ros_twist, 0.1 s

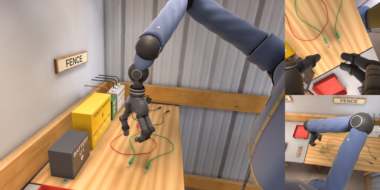R 602 113 170, 0 6 -100, -94 33 2, 57, tips 0 -48 175, 15 32 161, -15 32 161. Base. Camera 307 709 595, 39 -86 -34, -90 -43 5

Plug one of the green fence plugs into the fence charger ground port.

twist: {linear: {x: 0.066, y: -0.127, z: -0.164}, angular: {x: 0.03, y: 0.00, z: 0.94}}
gripper: {position: 0.039}
thumb: {thumb_x: 0.000, thumb_y: 0.039, thumb_z: -0.039}
index: {index_x: 0.000, index_y: -0.012, index_z: -0.002}
middle: {middle_x: 0.000, middle_y: -0.012, middle_z: -0.002}
cmd_vel: {linear: {x: 0.000, y: 0.000}, angular: {z: 0.00}}
